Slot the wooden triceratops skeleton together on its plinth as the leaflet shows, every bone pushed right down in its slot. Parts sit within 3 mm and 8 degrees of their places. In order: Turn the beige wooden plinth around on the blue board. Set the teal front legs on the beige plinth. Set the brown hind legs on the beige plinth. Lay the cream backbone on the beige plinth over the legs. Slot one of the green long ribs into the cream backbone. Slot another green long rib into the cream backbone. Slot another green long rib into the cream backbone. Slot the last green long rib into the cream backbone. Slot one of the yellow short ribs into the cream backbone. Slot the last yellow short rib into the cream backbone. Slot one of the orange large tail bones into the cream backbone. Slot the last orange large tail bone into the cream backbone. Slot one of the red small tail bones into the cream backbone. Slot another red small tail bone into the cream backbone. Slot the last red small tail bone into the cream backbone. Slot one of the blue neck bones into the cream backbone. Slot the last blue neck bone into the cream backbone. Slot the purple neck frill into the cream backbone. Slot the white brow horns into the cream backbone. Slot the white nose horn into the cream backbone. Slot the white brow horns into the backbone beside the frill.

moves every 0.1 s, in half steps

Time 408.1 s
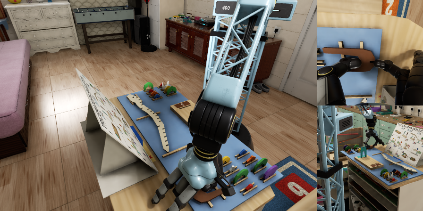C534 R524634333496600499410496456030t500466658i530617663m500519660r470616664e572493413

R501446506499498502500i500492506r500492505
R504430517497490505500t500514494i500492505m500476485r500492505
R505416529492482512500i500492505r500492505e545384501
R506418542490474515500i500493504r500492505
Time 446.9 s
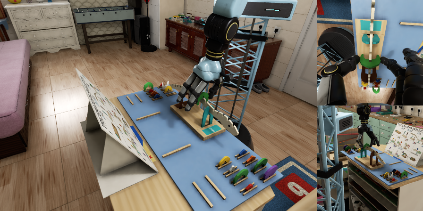C534 R543603421493599509412498453055t500460676i530596676m500538678r470596676e582425432

R500518500
R501516498
R501512498
R500508500
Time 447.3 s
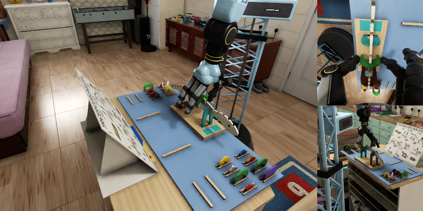C534 R543606421493599509412498453055t500460676i530596676m500538678r470596676e580427431

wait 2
Rt500506499i500499500m500490498r500499500
Rt500502500m500497500
Rt500499500i500501500m500501500r500501500
Ri500501500r500501500
Rt500499500
Rt500499500m500501500
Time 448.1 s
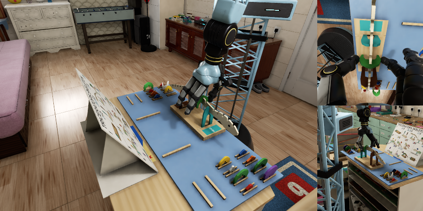C534 R543606421493599509412498453058t500458676i530597676m500540678r470597676e580428430

Rt500497500m500503500
Rt500494500i500509495m500506500r500509495
Ri500516491m500505500r500516491
Rt500497500i500520487m500503500r500520487
